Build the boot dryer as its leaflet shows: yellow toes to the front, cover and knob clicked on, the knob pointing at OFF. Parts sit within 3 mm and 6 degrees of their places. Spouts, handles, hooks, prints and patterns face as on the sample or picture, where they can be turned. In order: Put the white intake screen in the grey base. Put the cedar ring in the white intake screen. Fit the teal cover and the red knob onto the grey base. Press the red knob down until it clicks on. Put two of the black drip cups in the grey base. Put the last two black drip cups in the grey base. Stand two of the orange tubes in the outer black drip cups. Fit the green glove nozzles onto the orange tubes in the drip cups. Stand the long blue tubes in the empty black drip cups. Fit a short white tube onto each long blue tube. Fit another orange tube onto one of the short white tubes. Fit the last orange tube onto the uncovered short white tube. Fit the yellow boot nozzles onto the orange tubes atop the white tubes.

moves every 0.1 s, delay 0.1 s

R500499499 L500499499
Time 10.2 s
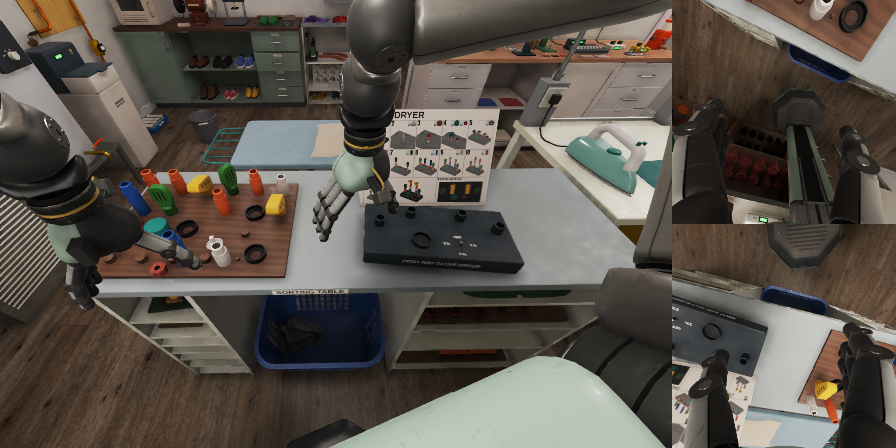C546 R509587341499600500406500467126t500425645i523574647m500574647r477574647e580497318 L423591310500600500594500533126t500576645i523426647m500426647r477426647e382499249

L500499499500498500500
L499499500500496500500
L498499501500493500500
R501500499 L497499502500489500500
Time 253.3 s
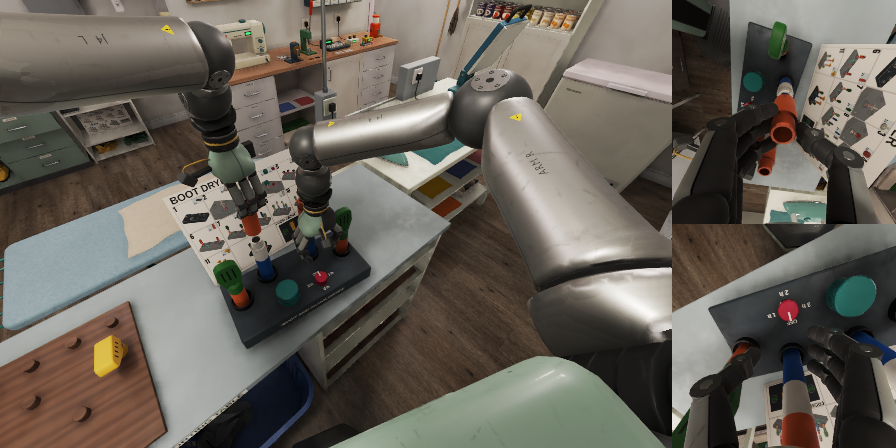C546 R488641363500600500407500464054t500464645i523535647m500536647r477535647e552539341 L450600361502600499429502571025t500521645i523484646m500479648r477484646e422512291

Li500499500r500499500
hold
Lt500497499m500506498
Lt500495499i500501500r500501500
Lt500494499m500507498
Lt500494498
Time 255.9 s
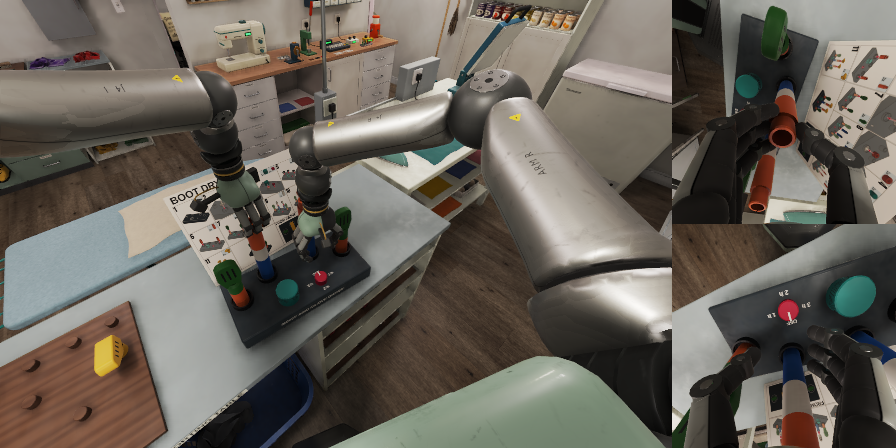C546 R487641364500600500407500464054t500464645i523535647m500536647r477535647e552539341 L449615361504600498429504571024t500519644i523487645m500478646r477487645e418521294

Lt500493498m500509499
R500499499 Lt500495499i500499500m500507499r500499500
R500499495 L499503498t500498500i500499500m500503500r500499500
R499499489 L499501498t500500499m500500501
R499499480 L500500498t500501500m500499500
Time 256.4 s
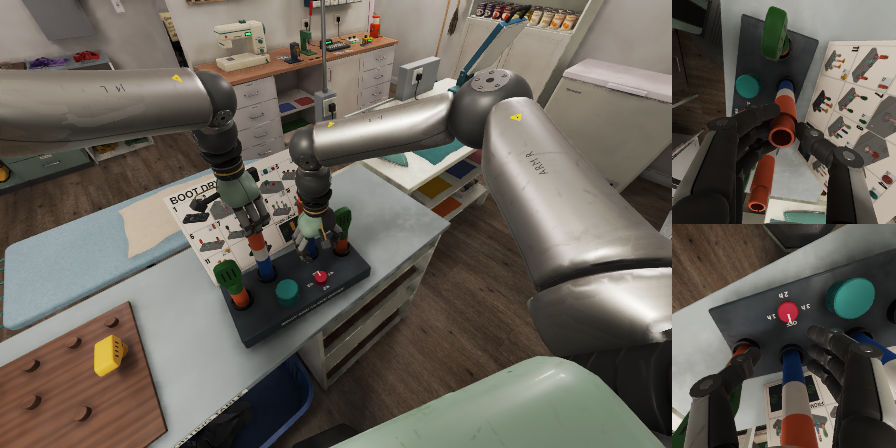C546 R487640361500600500407500464054t500464645i523535647m500536647r477535647e553539341 L449615361503600498429504571025t500520645i523486645m500478646r477487645e418521294

R498499472 Li500499500m500499500r500499500
R498499465e502499500 L500500497t500501500i500498500m500499500r500498500
R498499460e500499500 Lt500503500i500497500m500497500r500497500
R498499461e498500500 L500497498t500508500i500491501m500493500r500491501
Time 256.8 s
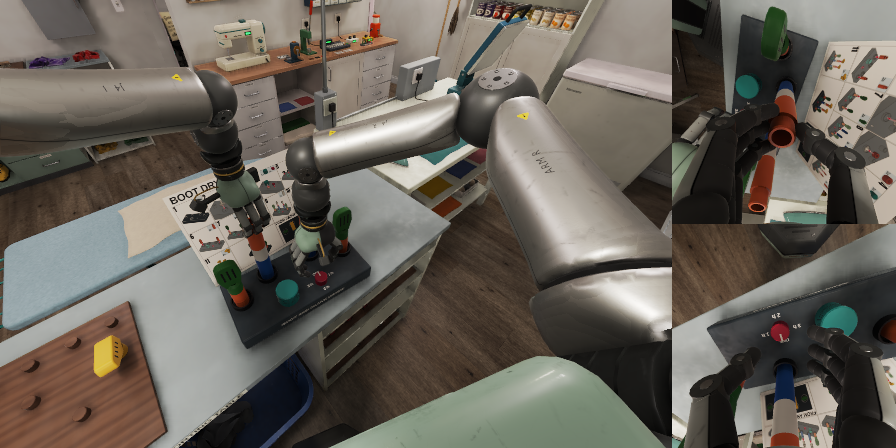C546 R487640347500600500407500464054t500464645i523535647m500536647r477535647e554538341 L449615360503600498429503571028t500522644i523485645m500476646r477485645e418521294

R498499468e496501500 L500492498t500513500i500486501m500489500r500486501
R499499476 L499484499500498500500t500514500i500484501m500488500r500484501
R500499483 L499478498500495500500i500487501m500491500r500487501
R500500490 L500471498500492500500t500505500m500496500r500492500
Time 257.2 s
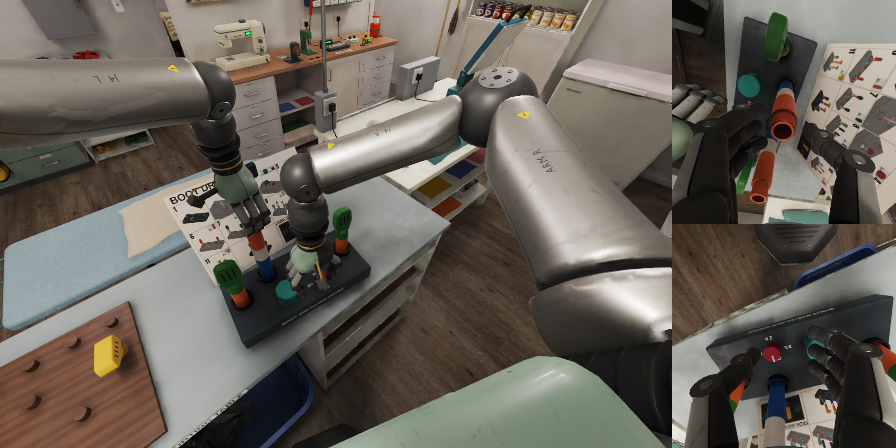C546 R486640337500600500407500464054t500464645i523535647m500536647r477535647e554538341 L449609360503600498427503568053t500534644i523469646m500464647r477470647e419518292

L499468498500488500500i500496500r500495500
L495472498500485501500i500498500m500501500
L490480498500483501500m500502500e503489495
L482492498500482500500e497493495
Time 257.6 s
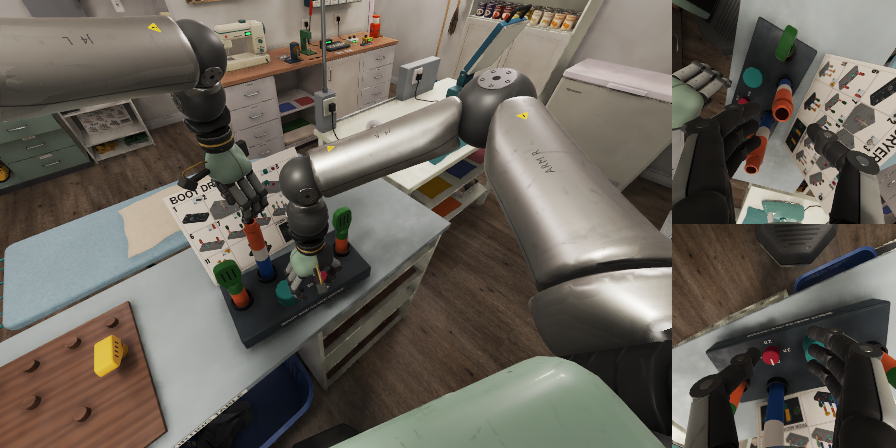C546 R486640336500600500407500464054t500464645i523535647m500536647r477535647e553538341 L447598360502600499414502552055t500536644i523465647m500463647r477465647e419512290

L476503498500482500500e490501497
L470513498500482500500
L467517499500482501500
L467519498500482501500
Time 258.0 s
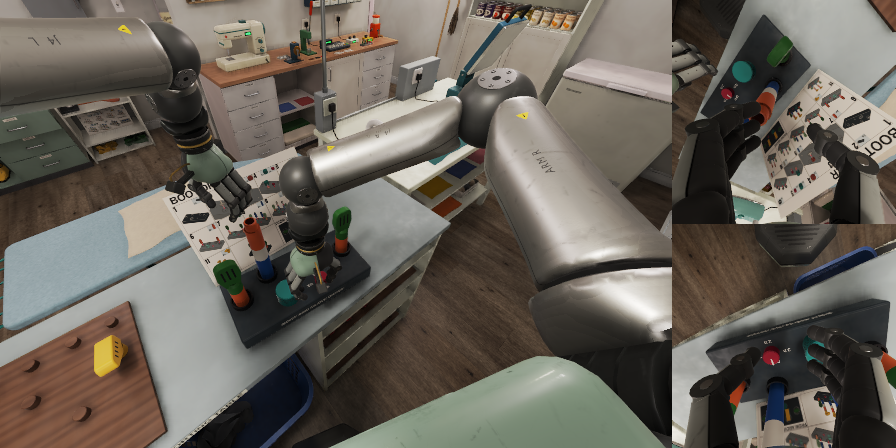C546 R486640336500600500407500464054t500464645i523535647m500536647r477535647e554538341 L435602360502600500404502526054t500536644i523465647m500464647r477465647e412515289

L467519498501482501500
L467519498500482501500
L468518498500482500500
L468519498500482500500
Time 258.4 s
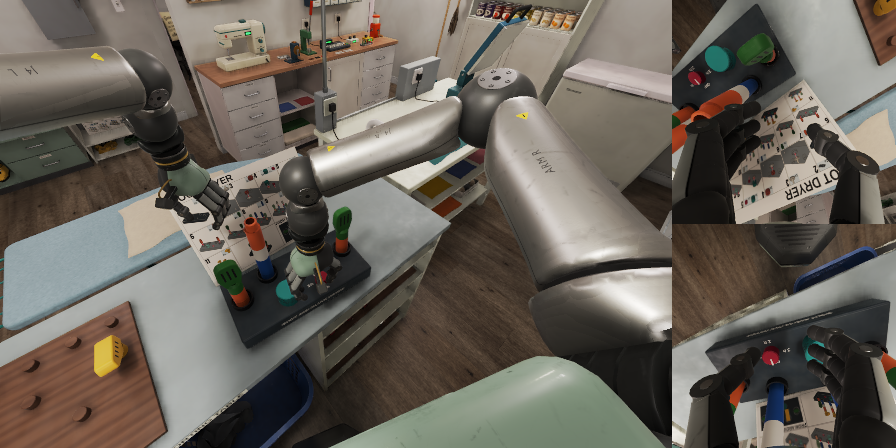C546 R486640336500600500407500464054t500464645i523535647m500536647r477535647e554538341 L421611360502600500400502499054t500536644i523465647m500465647r477465647e404521288

L467519498500482501500
L467519498500482501500
L469519498500482501500
L473521498500482501500
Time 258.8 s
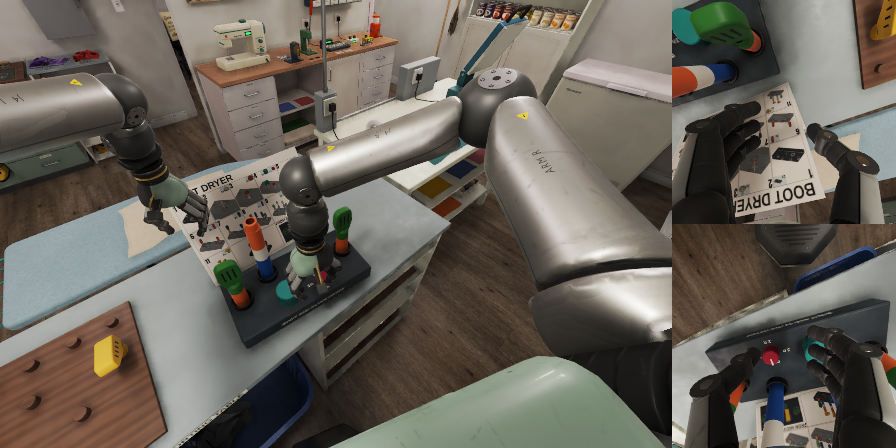C546 R486640336500600500407500464054t500464645i523535647m500536647r477535647e554538341 L408618360501600500403501475054t500536644i523465647m500465647r477465647e400526287

L478523498500483501500
L485524499500484500500
L491523499500486500500
L496519499501489501500
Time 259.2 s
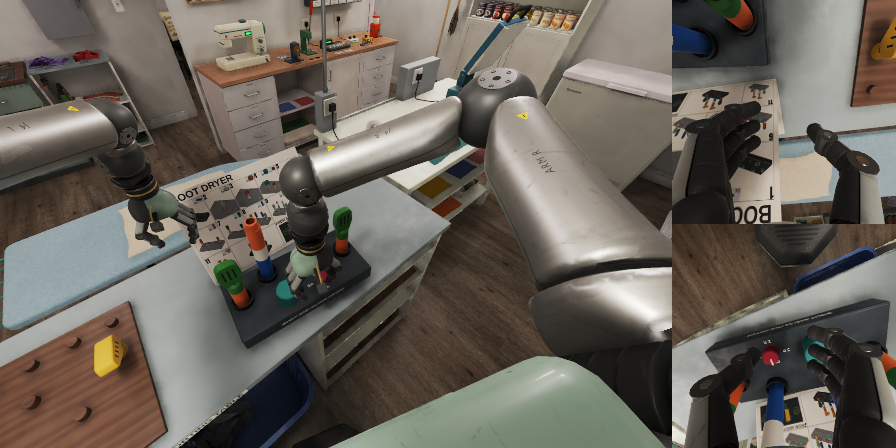C546 R486640336500600500407500464054t500464645i523535647m500536647r477535647e554538341 L399630360500600500413500450054t500536644i523465647m500465647r477465647e397536288

L500513499501493501500
L501507498
L501501498500499500500
hold
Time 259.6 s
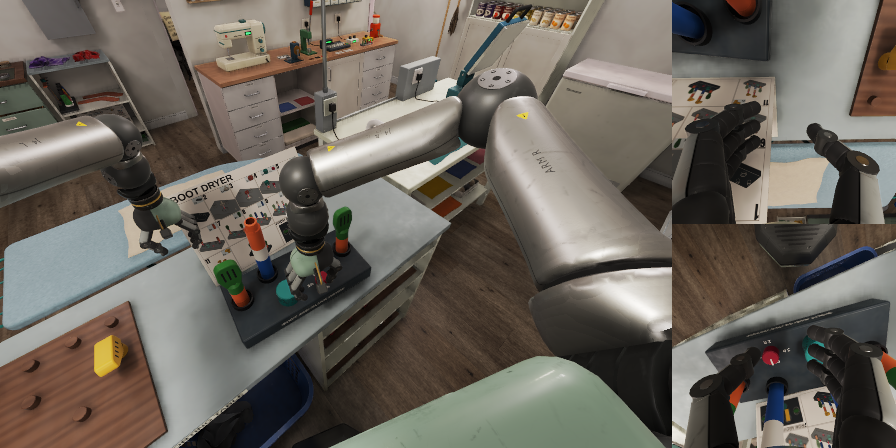C546 R486640336500600500407500464054t500464645i523535647m500536647r477535647e554538341 L398634360500600500417500444054t500536644i523465647m500465647r477465647e396539288

R501499499500501500500
hold
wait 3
L502499498
hold
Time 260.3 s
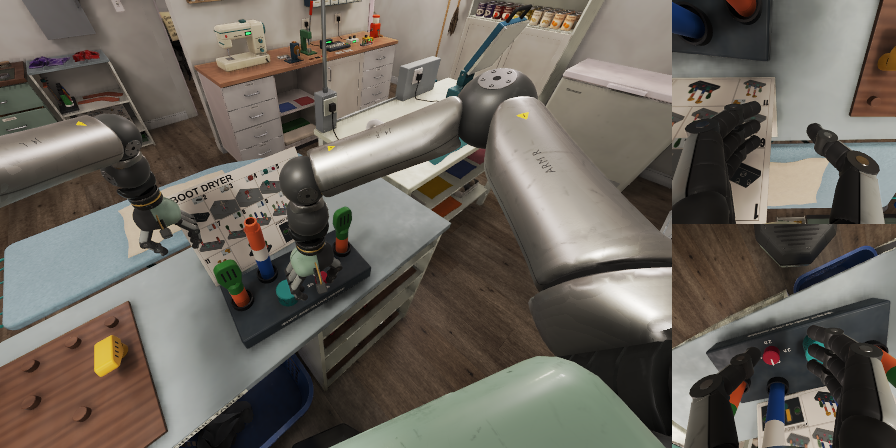C546 R487640336500600500406500465054t500464645i523535647m500536647r477535647e554538341 L399634360500600500417500444054t500536644i523465647m500465647r477465647e396539288

hold
L501499499
hold
hold
B500502500
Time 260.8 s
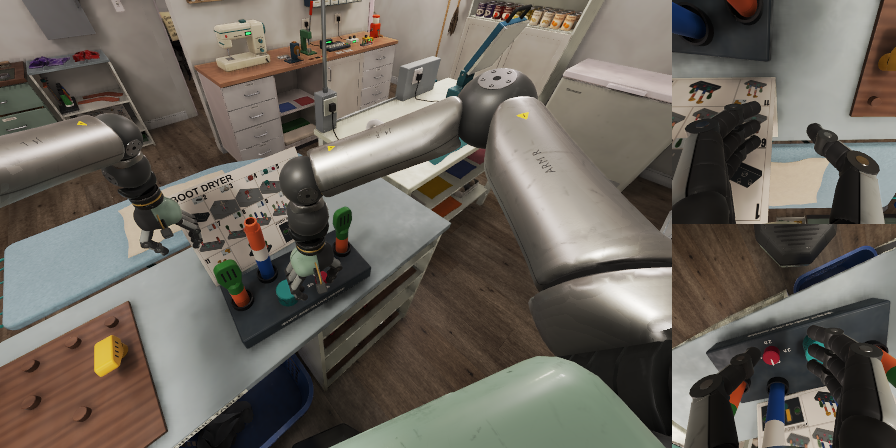C546 R487640336500600500406500465054t500464645i523535647m500536647r477535647e554538341 L399634360500600500417500444054t500536644i523465647m500465647r477465647e396539288

B498508502
B496519506
B494530509
L495499495 B493541512
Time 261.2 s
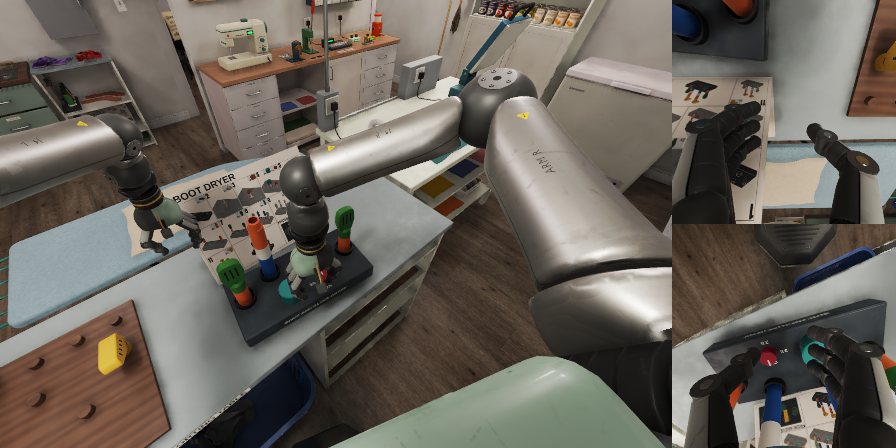C546 R486640336499600500406499465054t500464645i523535647m500536647r477535647e549538339 L398633360499600500417499444054t500536644i523465647m500465647r477465647e392539285

B491549515
R497499498 B489556518
B488560519
B488563519
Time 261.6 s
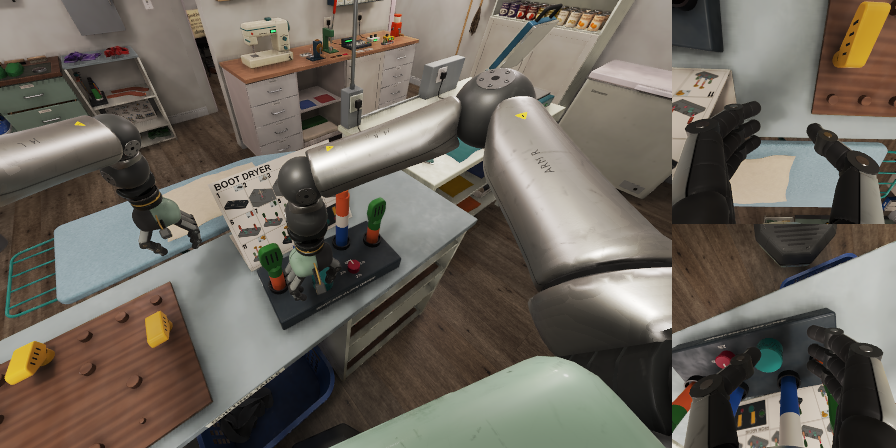C546 R486640336500600500407500464054t500464645i523535647m500536647r477535647e550538339 L399634360500600500417500444054t500536644i523465647m500465647r477465647e393539285

B487565520
B487564520
B488561519
B489558518
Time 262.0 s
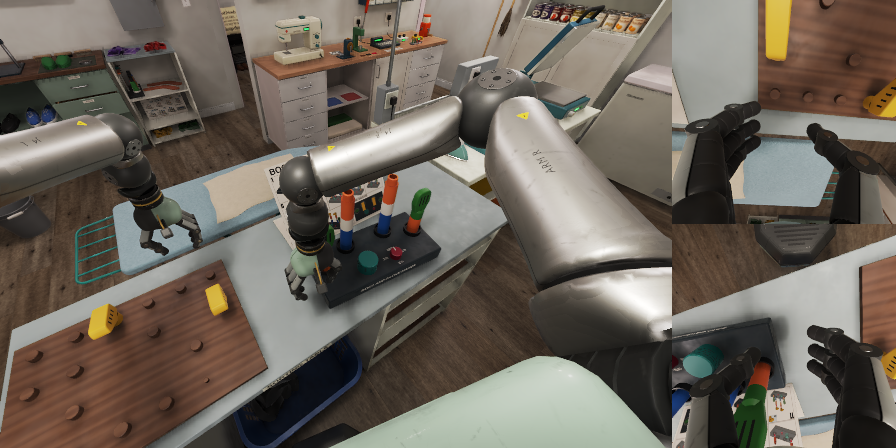C546 R487640336500600500406500465054t500464645i523535647m500536647r477535647e550538340 L399634360500600500417500444054t500536644i523465647m500465647r477465647e393539286

B490551516
B491545514
B493536511
B495526508
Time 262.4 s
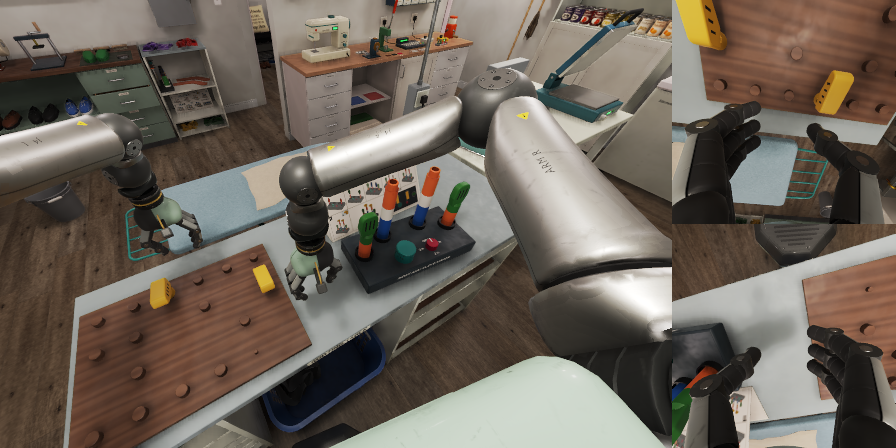C546 R487640337500600500406500465054t500464645i523535647m500536647r477535647e553538341 L399634361500600500417500444054t500536644i523465647m500465647r477465647e396539288

B497515505
hold
hold
hold
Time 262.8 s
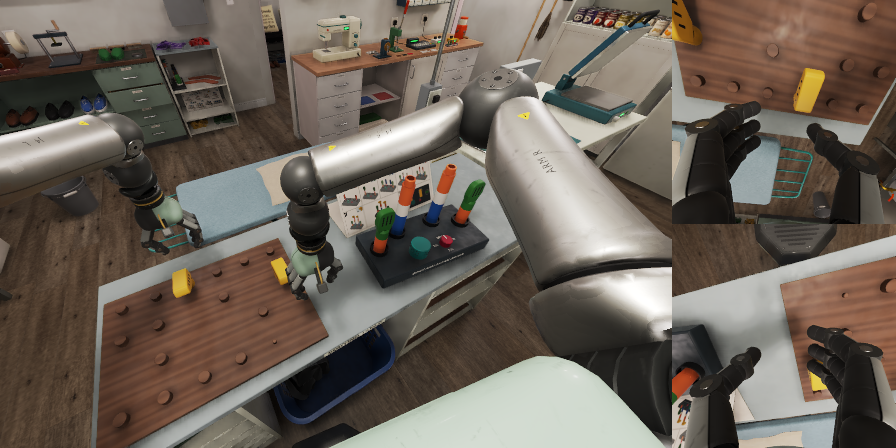C546 R487640337500600500406500465054t500464645i523535647m500536647r477535647e556539342 L400634361500600500417500444054t500536644i523465647m500465647r477465647e398539289

hold
hold
hold
hold
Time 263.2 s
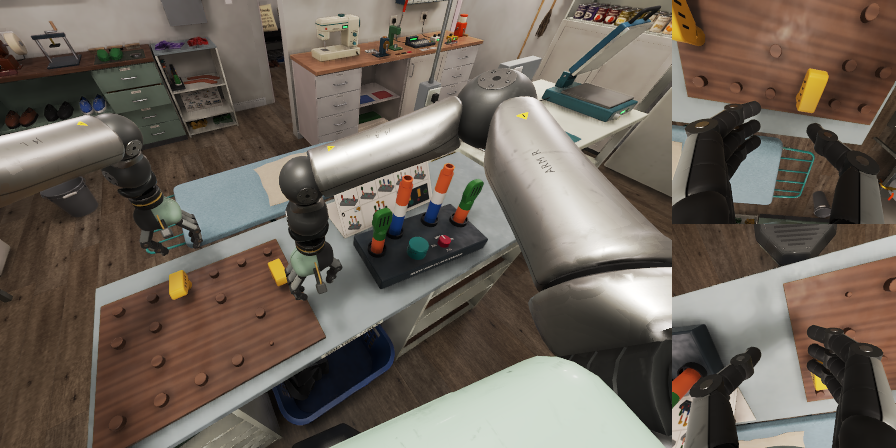C546 R486640336500600500406500465054t500464645i523535647m500536647r477535647e553538341 L399634360500600500417500444054t500536644i523465647m500465647r477465647e396539288

hold
hold
hold
R496500503 L497503497
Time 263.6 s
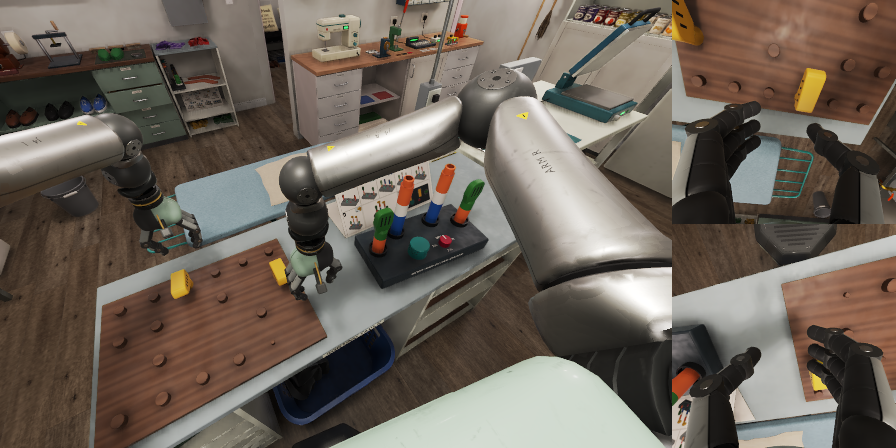C546 R486640336500600500406500465054t500464645i523535647m500536647r477535647e554538341 L399634360500600500417500444054t500536644i523465647m500465647r477465647e396539288

R490501507 L492508494
R482504514 L486516492
R476505520 L482522490
R470507526 L480524490
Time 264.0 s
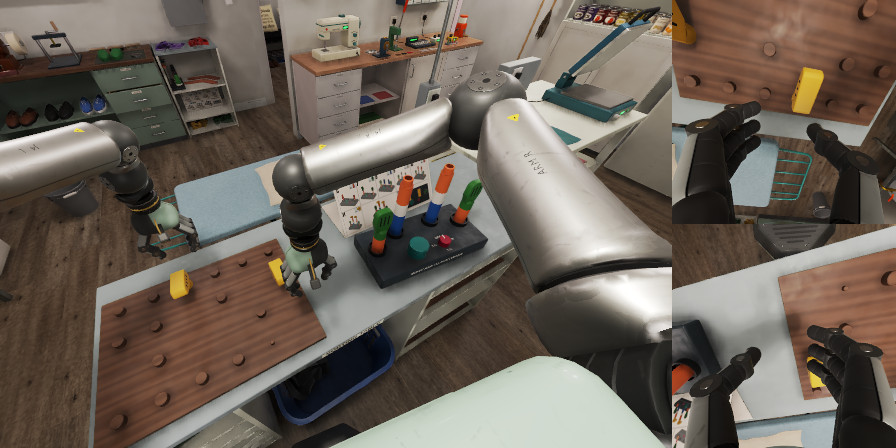C546 R481642341500600500406500465054t500464645i523535647m500536647r477535647e547540341 L395639358500600500417500444054t500536644i523465647m500465647r477465647e393542287

R466507531 L481523490500499500500
R465508531501499500500 L485517492
R466507530e456508490 L491511493
R470506527e458507488 L496505496
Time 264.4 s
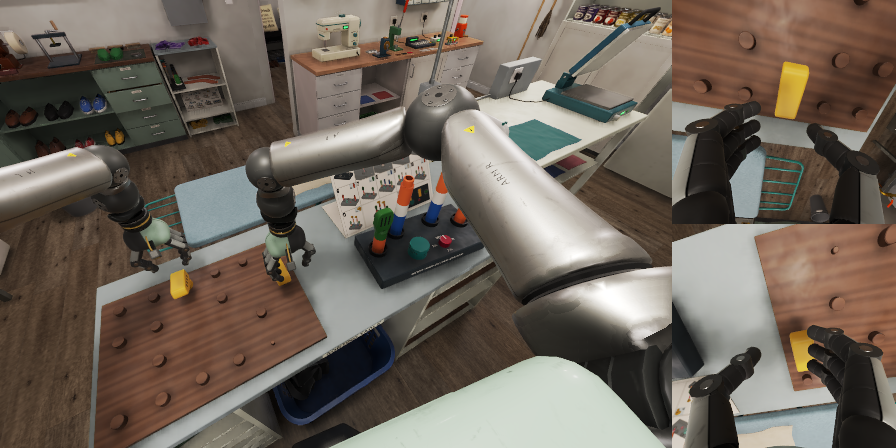C546 R466645354500600500407500464054t500464645i523535647m500536647r477535647e530544338 L387648355500600500417500444054t500536644i523465647m500465647r477465647e390547285

R474504524
R481503517
R489502511
R496501505
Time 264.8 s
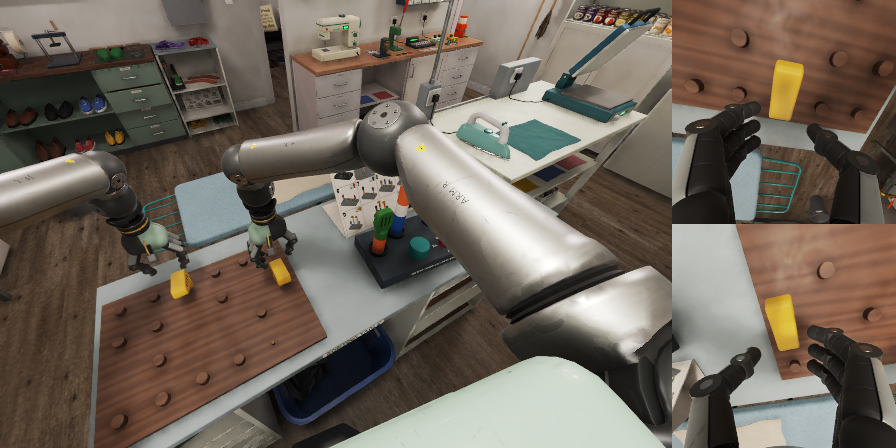C546 R456647363500600500407500464054t500464645i523535647m500536647r477535647e518547334 L387649355500600500417500444054t500536644i523465647m500465647r477465647e390547285

hold
R502499499
hold
R501500499500499500500 L502500498
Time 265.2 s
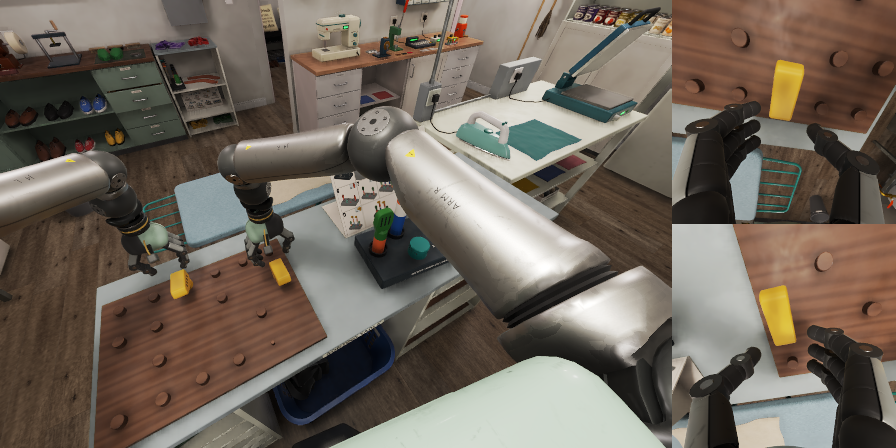C546 R455648364500600500407500464054t500464645i523535647m500536647r477535647e517547333 L386649355500600500417500444054t500536644i523465647m500465647r477465647e390547285

R502507499500496500500 L503507498500503500500
R503516498500493500500 L504516497500505500500
R503523498500492500500 L504523496500506500500
R502526498500493500500 L503525497500506500500
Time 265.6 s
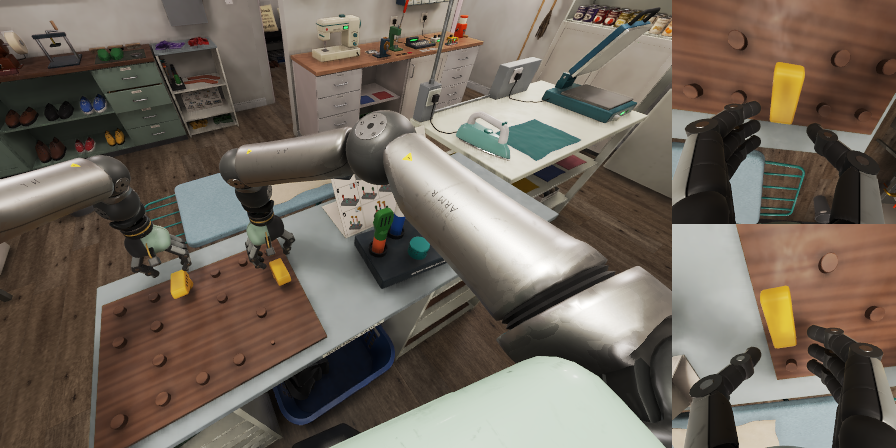C546 R455651364500600500409500459054t500464645i523535647m500536647r477535647e517549333 L387652354500600500415500447054t500536644i523465647m500465647r477465647e391549285

R502525499500495501500 L503524497
R502522499 L503521498501502500500
R502516499 L502515498
R502510498500499500500 L501509499
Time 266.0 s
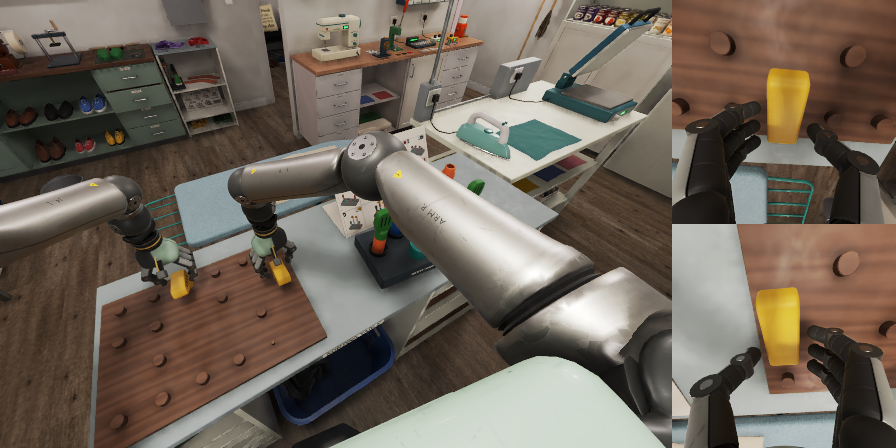C546 R455663364500600500412500452054t500464645i523535647m500536647r477535647e515557332 L388664354500600500412500452054t500536644i523465647m500465647r477465647e392557286

R502504499 L501503499
L501500498
hold
hold
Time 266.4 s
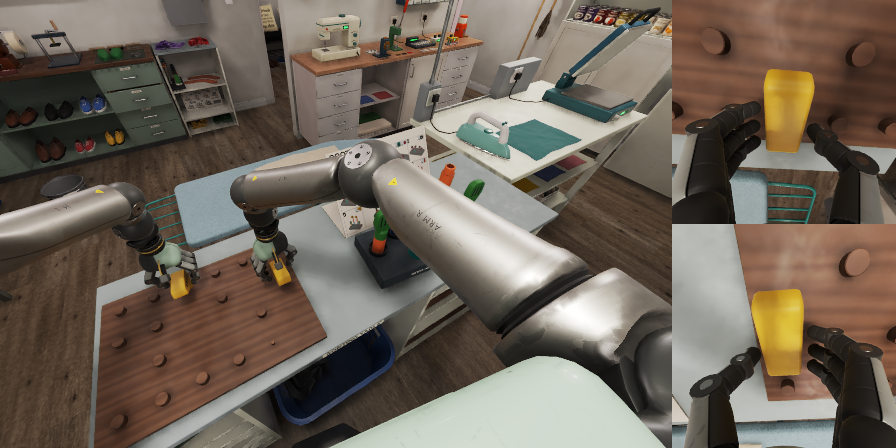C546 R455665364500600500413500451054t500464645i523535647m500536647r477535647e514558332 L388666354500600500412501452054t500536644i523465647m500465647r477465647e392558286

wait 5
R502499497t500504500i500497500m500497500r500496500 Lt500497500i500504500m500504500r500503500
Rt500507500i500493500m500493500r500493500 L502499497t500493500i500507500m500507500r500507500
Rt500510500i500490500m500490500r500490500 Lt500490500i500510500m500510500r500510500
Rt500505500i500495500m500490500r500495500 Lt500494500i500505500m500505500r500506500
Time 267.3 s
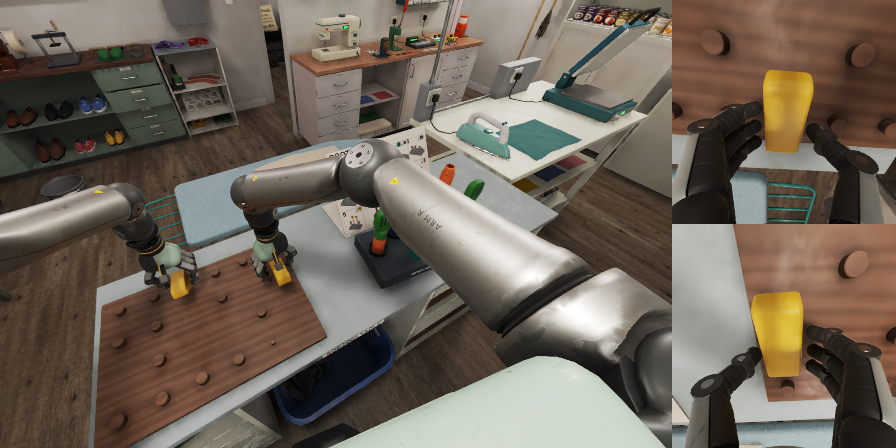C546 R455665364500600500413500451047t500467645i523531647m500532647r477531647e515558332 L388666353500600500412500452046t500533645i523470647m500469647r477469647e392558286

Rt500506500i500495500m500495500r500495500 L502498499t500496500i500505500m500505500r500505500
R502499498t500502500i500499500m500500499r500499500 Li500501500m500501500r500501500
Rt500515495i500493498m500494498r500492498 Lt500485496i500508498m500508498r500508498
Rt500526489i500486496m500487496r500486496 Lt500471488i500516495m500515495r500515495
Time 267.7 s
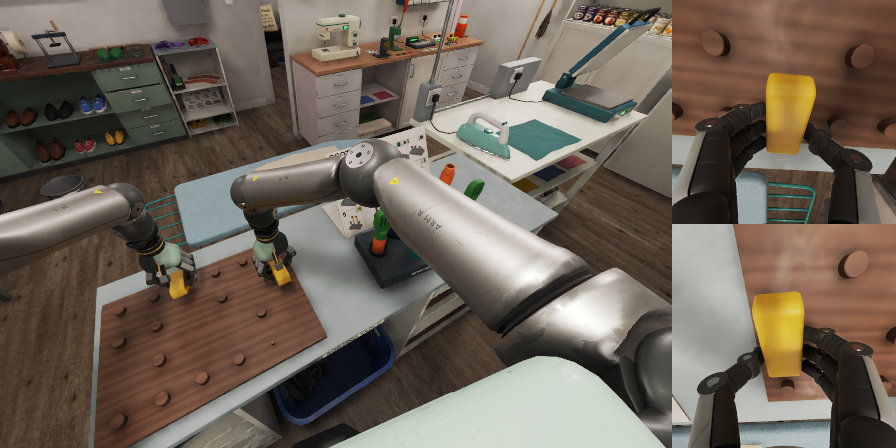C546 R455665364500600500413500451036t500472645i523526647m500526646r477526647e515558332 L388666353500600500412501452036t500528645i523474647m500474647r477474647e392557286

Rt500531486i500483495m500484496r500483495 Lt500464482i500521493m500520493r500521493
R502498499t500527488i500484495m500485496r500484495 Lt500468485i500519494m500518494r500519494
R502495499t500526489 L501495498t500470487
R502490499t500525490m500486496 L502490498t500472488i500518494m500517495r500518495
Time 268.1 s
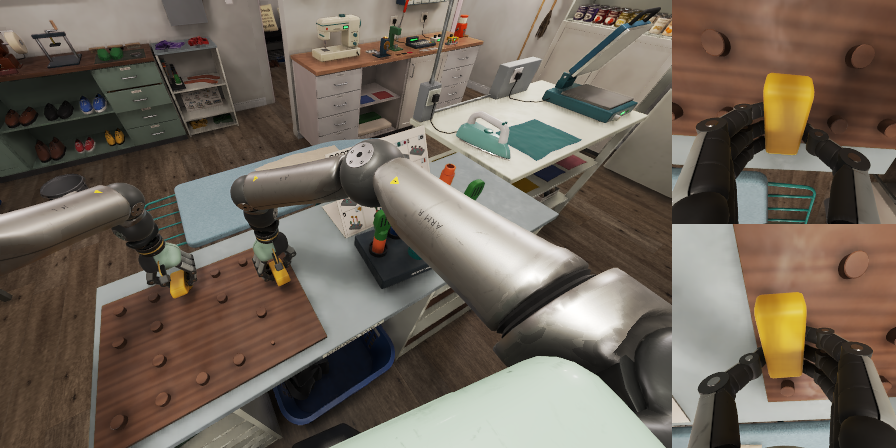C546 R455665363500600500413500451032t500475644i523525646m500525646r477525646e515558332 L388666353500600500412501452032t500525644i523475646m500475646r477475646e392557286

R503483499 L503482498t500473488r500517495
R506476500500501500500t500524491i500485496r500485496 L506475498t500473489i500517495e502484502
R510468502 L511468497499501500500t500474489m500516495r500516495e502479501
R514462503499501500500 L516461497
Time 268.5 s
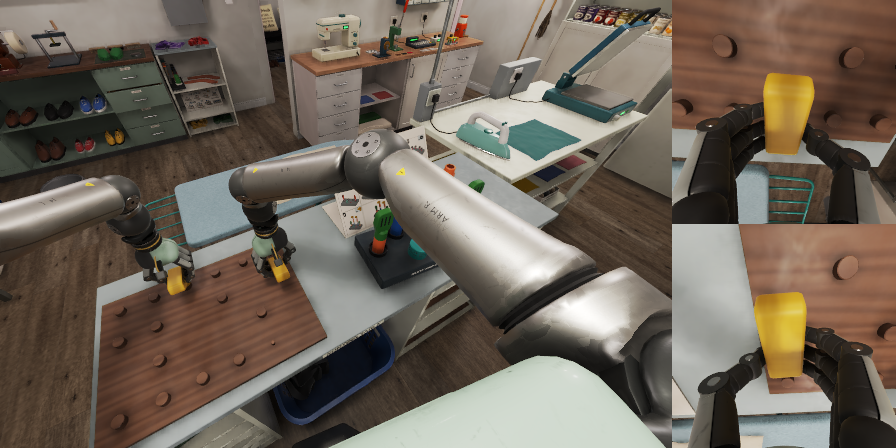C546 R457659364500600500412500452032t500475644i523525646m500525646r477525646e519553334 L390660353500600500412500452032t500525644i523475646m500475646r477475646e390552285

R520458503499501499500m500487497r500486496 L522457495498501500500t500474490m500516496
R521452506499502499500t500523491i500486496e518468504 L525451496498502499500t500475490
R523453505498502499500e517469502 L527453494498502499500
R524452505498502499500e517472501 L527453494498502499500i500516495m500515496r500516496
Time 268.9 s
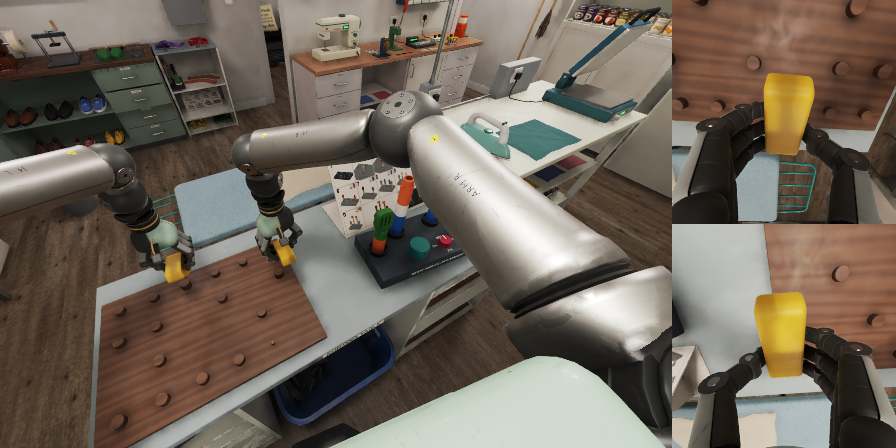C546 R464639366501600499411500454032t500475644i523525646m500525646r477524646e528538336 L398639352501600498411500455032t500525644i523476646m500475646r477475646e389538283

R523452506498502499500e517473499 L527452495498502499500
R523453506498502499500t500522492r500487496e512467495 L527453495498502499500e515468501
R524453506498502499500e510466492 L527453495498502499500t500476491i500515496r500515496e519462501
R523451506498502499500e509467490 L527452495499502499500e521463500
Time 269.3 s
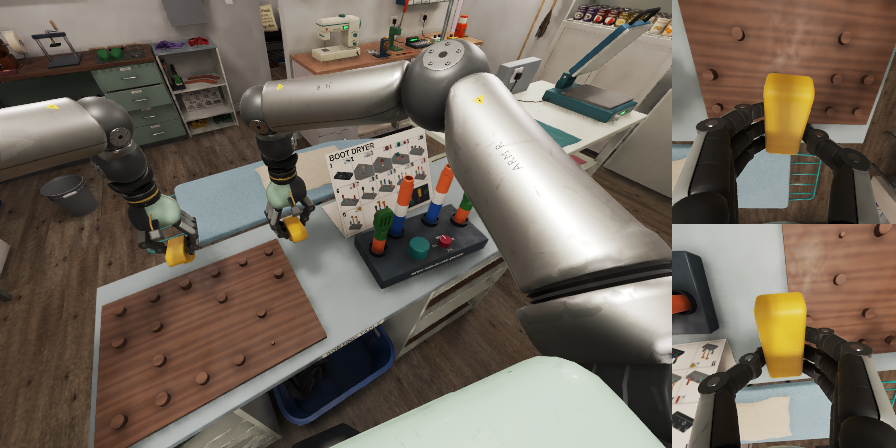C546 R474619369502600496410500456032t500475644i523525646m500525646r477524646e536523335 L409619350502600496410500457032t500525644i523476646m500475646r477475647e394524282

R523452505e507469488 L528453494499502499500t500477492m500514496r500514496e522465499
R523454505498501499500e504469486 L526454494498502500500i500514496e525468499
R521457505498502499500e501471485 L524457495498502499500t500478492m500513496e525472500
R518463505t500521492i500487496m500488496e498479487 L521464496i500513496r500513496e524476499
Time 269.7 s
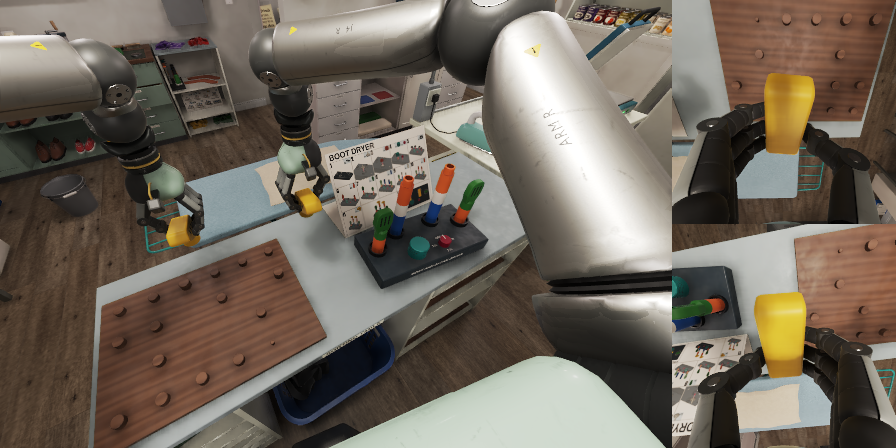C546 R483598372502600494409499458032t500475644i523525646m500525646r477524646e540509330 L420599348503600494408500460032t500525644i523476646m500475646r477475647e402509280

R513473503499501499500e497488492 L515474497499501500500e520483499
R508483501e495494495 L509483497499501500500t500479492m500512496
R503491501t500522492m500488497 L504491498m500512497
hold
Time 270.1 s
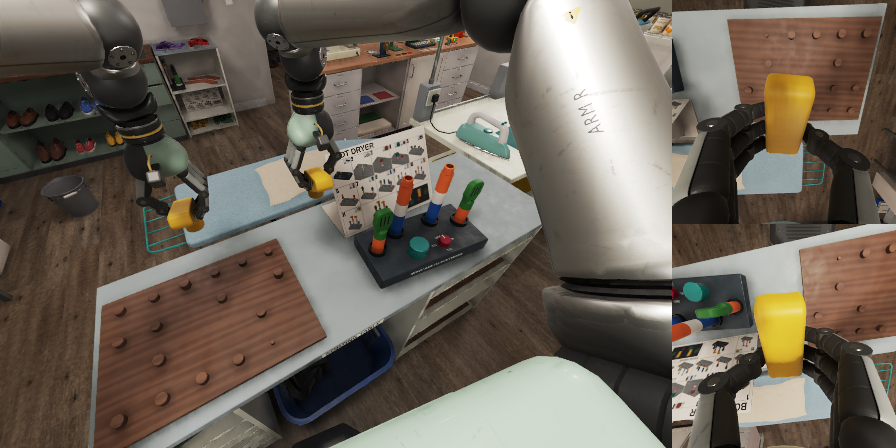C546 R488588374503600492409499459032t500475644i523525646m500525646r477524646e540504327 L426589347503600492408500461032t500526644i523476646m500476646r477475646e407503279

R500500498
hold
hold
hold
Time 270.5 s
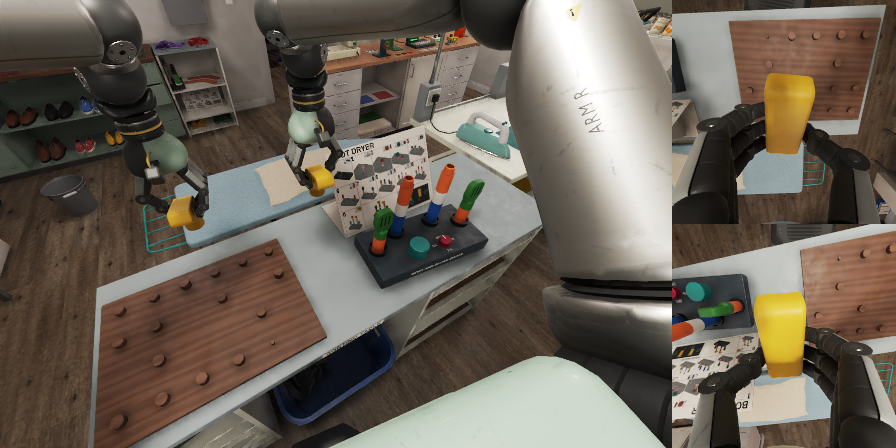C546 R488588374503600492409500459032t500475644i523525646m500525646r477524646e541504327 L426589347503600492408500461032t500526644i523476646m500475646r477475646e407503278

hold
hold
R500500498
hold
L501499498
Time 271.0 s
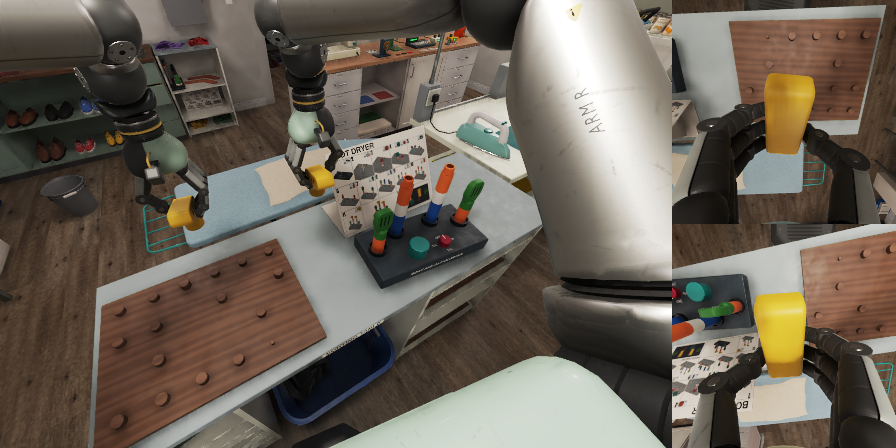C546 R488588374503600492409500459032t500475644i523525646m500525646r477524646e541504327 L426589347503600492408500461032t500526644i523476646m500475646r477475646e407503279

hold
B500498500
R501499498 B500493500
B501484501
B502476501
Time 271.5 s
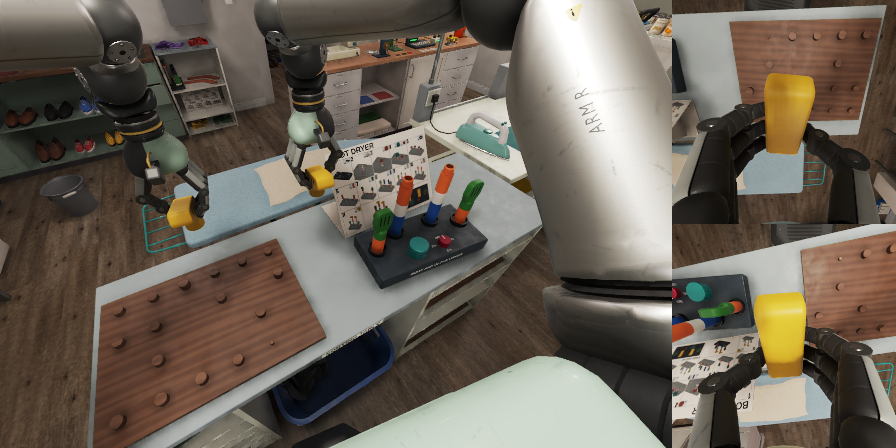C546 R488588374504600492409500459032t500475644i523525646m500525646r477524646e543504328 L426589347504600492408500461032t500526644i523476646m500475646r477475646e409503279

B502467500
B502460500
B503453501
B504448501
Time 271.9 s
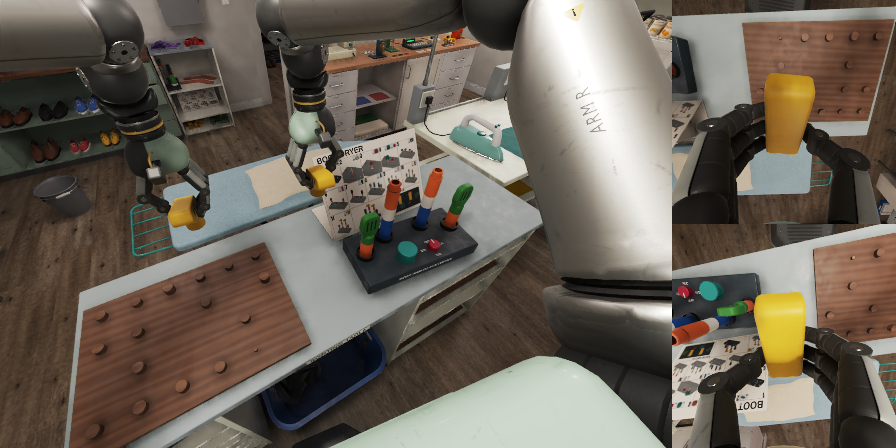C546 R488588374503600492409500459032t500475644i523525646m500525646r477524646e544504328 L427589347503600492408500461032t500526644i523476646m500475646r477475646e411503280

B504443501
R500499498 B503438501
B503435501
B504433501
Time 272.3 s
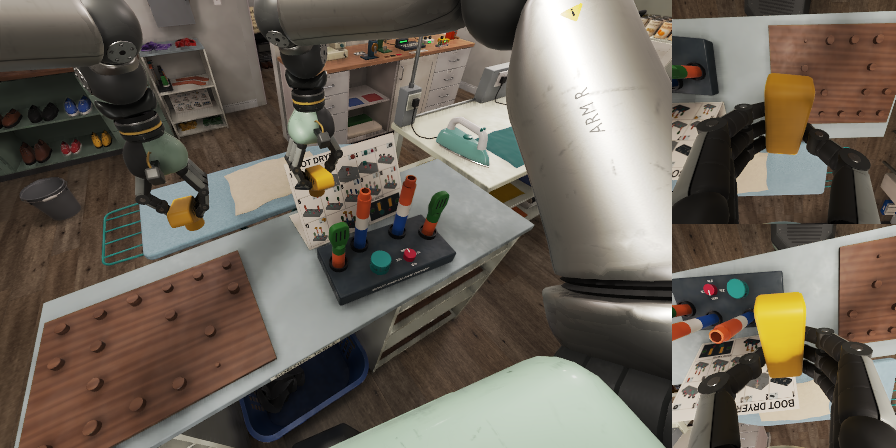C546 R488588374503600492409500459032t500475644i523525646m500525646r477524646e545504328 L426589347503600492408500461032t500526644i523476646m500475646r477475646e411503280

B505431501
B504432501
B504432500
B504434501
